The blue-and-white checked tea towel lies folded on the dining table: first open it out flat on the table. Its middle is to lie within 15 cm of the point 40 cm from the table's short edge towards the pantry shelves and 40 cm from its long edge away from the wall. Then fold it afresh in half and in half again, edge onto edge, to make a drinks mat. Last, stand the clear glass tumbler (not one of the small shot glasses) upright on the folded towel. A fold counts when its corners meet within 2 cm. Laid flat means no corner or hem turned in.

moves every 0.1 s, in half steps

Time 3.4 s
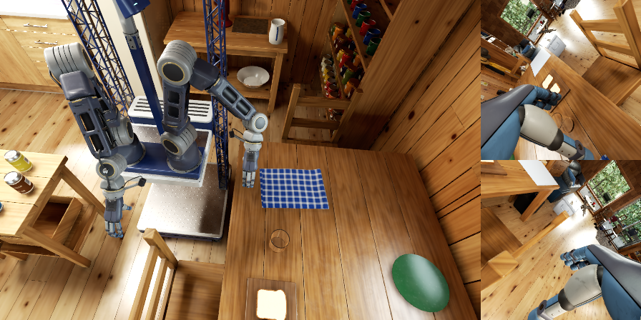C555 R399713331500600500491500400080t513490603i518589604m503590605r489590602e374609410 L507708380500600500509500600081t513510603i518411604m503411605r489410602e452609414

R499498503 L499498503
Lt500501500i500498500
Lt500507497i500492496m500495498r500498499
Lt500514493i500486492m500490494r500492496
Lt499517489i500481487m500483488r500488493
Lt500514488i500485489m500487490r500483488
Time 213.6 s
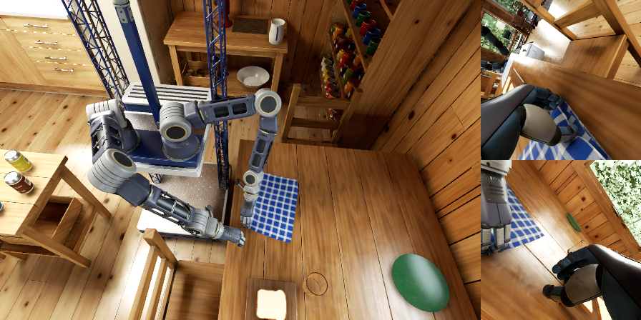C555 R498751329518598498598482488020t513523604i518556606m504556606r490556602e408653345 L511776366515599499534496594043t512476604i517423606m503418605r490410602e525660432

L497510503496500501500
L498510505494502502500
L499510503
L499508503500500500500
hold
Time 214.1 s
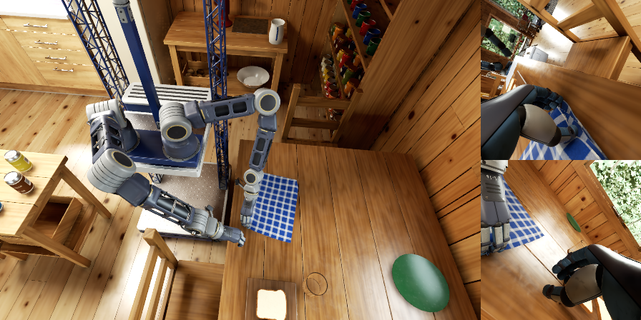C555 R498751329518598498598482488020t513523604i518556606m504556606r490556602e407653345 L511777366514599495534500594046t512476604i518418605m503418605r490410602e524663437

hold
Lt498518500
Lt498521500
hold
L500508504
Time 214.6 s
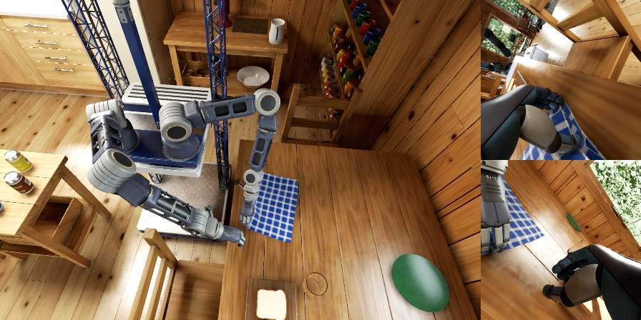C555 R498751329518598498598482488020t513523604i518556606m504556606r490556602e407653345 L511777365514599494534500594059t509490604i518417605m503420605r490410602e524664437

hold
hold
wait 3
L500504506497500503500
L500502506490500508500
L502500506489500511500
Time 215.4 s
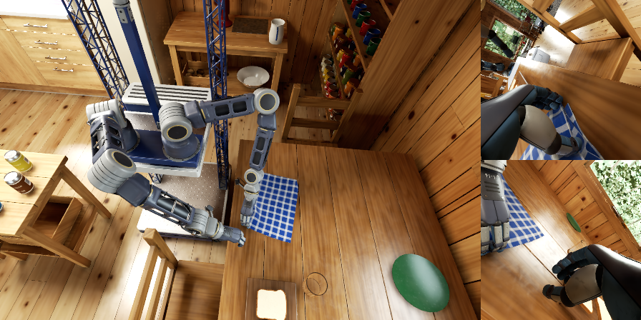C555 R498751329518598498598482488020t513523604i518556606m504556606r490556602e408653345 L511777366512599491534504594061t508492604i518417605m503420605r490410602e524667442

L502498506489500511500
L502500506491500505500
hold
hold
L499502503
Li500506500
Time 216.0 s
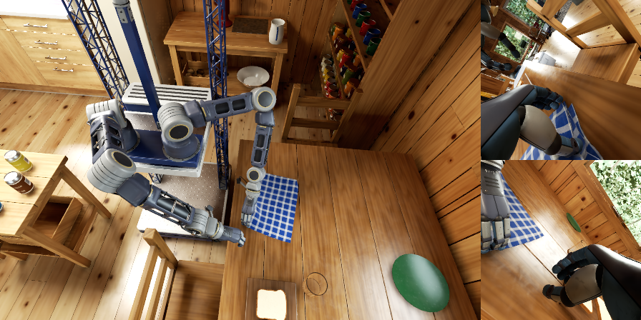C555 R498751329518598498598482488020t513523604i518556606m504556606r490556602e407653345 L511776366507599486534510593062t508494604i518417605m503420605r490410602e522672449

Li500516501
Li500518501
Li500515501
Li500514500
Li500511499
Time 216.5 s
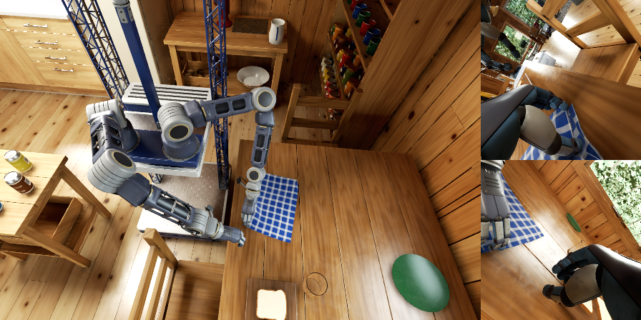C555 R498751329518598498598482488020t513523604i518556606m504556606r490556602e408653345 L511776366507599486534510593052t508494604i518439606m503420605r490410602e522672449

hold
hold
hold
hold
L499502503498496501500
L497502503498492501500
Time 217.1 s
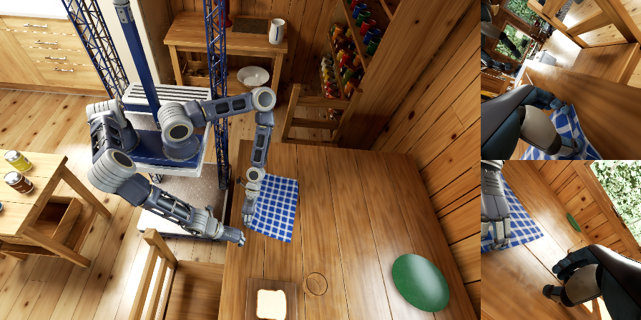C555 R498751329518598498598482488020t513523604i518556606m504556606r490556602e407653345 L511776366508599486532511594049t508494604i518446605m503420605r490410602e522672449

L494502502498488501500
L494502502498488501500
L494502502501488502500
L494502502501490502500
L496502501498494501500
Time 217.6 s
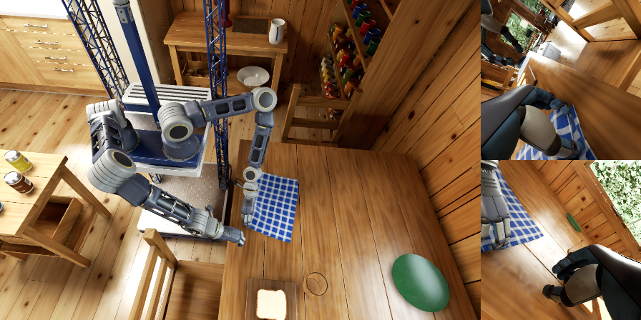C555 R498751329518598498598482488020t513523604i518556606m504556606r490556602e407653345 L510776366509599487523510597050t506496604i518446605m503420605r490410602e522670447

hold
hold
Lm500505500
hold
hold
hold
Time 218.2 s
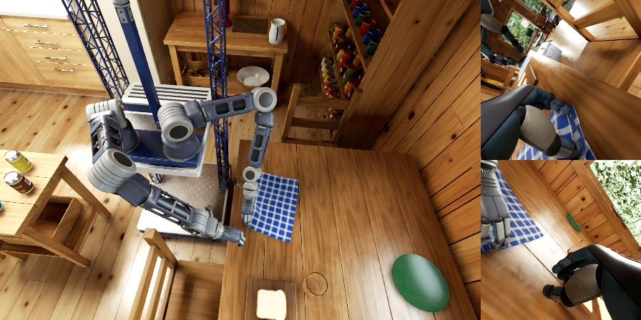C555 R498751329518598498598482488020t513523604i518556606m504556606r490556602e407653345 L510776366509599487523511597048t506496604i518446605m503425605r490410602e522670448

hold
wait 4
L497502503500506504500
L495502504500512506500
L495502504502514506500
L495502504502514506500
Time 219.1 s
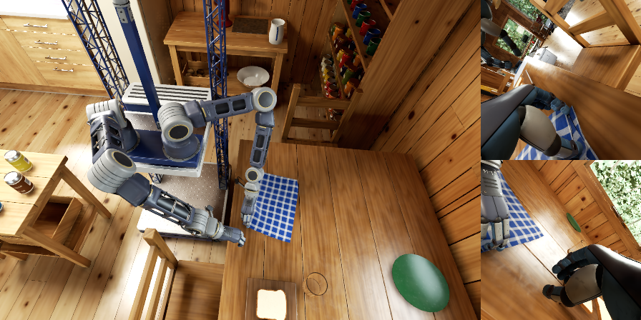C555 R498751329518598498598482488020t513523604i518556606m504556606r490556602e407653345 L510776366505599488530510595048t506496604i518446605m503425605r490410602e522671448

L496506501508508505500
L497508499514502503500
L497506499511500500500
hold
L497504503
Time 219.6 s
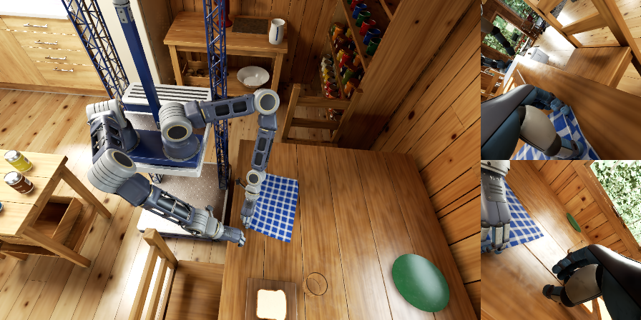C555 R498751329518598498598482488020t513523604i518556606m504556606r490556602e408653345 L509777366504600496532503595049t507497604i518446605m503425605r490410602e524666440

hold
hold
L497504503502500499500
L497504503506500498500
hold
hold
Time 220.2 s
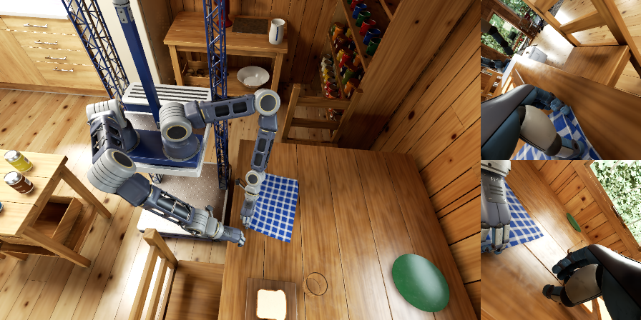C555 R498751329518598498598482488020t513523604i518556606m504556606r490556602e407653345 L509777365505600497533501595049t508497604i518446605m503425605r490410602e524664437

hold
hold
L497506503500500496500
L497506503502500493500
L497506503502500495500
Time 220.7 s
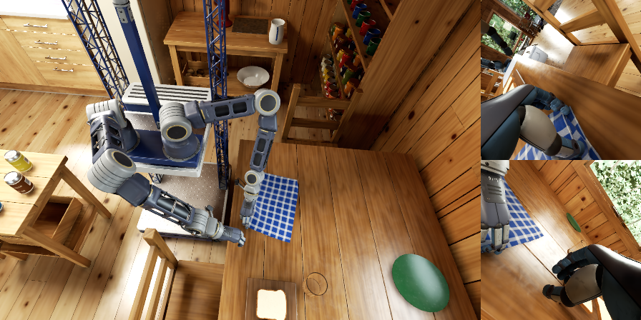C555 R498751329518598498598482488020t513523604i518556606m504556606r490556602e407653345 L509777365508600497532500595049t509497604i518447605m503425605r490410602e525663436

hold
hold
Li500493500
Li500488500
Li500487500
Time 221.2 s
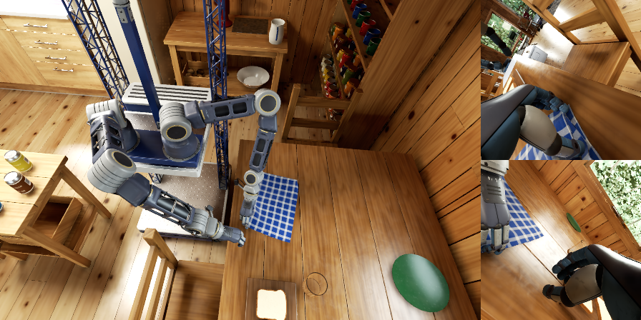C555 R498751329518598498598482488020t513523604i518556606m504556606r490556602e407653345 L509777365509600497532500595051t509497604i518441605m503425605r490410602e525663436

Li500489501
hold
Li500497500
Li500498500
Li499497500
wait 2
L500492504
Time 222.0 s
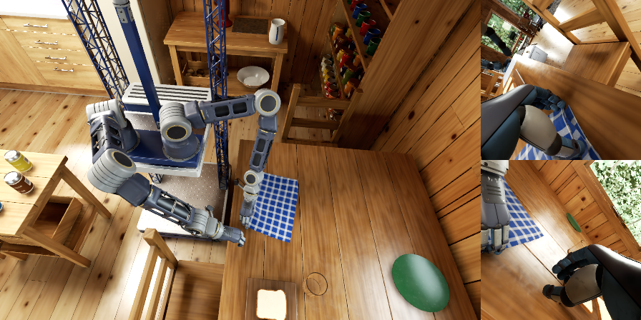C555 R498751329518598498598482488020t513523604i518556606m504556606r490556602e407653345 L509777365509600497532500595056t509497604i517431605m503426604r490410602e525663436

L500478506i501501500
L504462511499494503500
L510450515498488505500
L513450517496486506500i500501500
L513456517496488506500
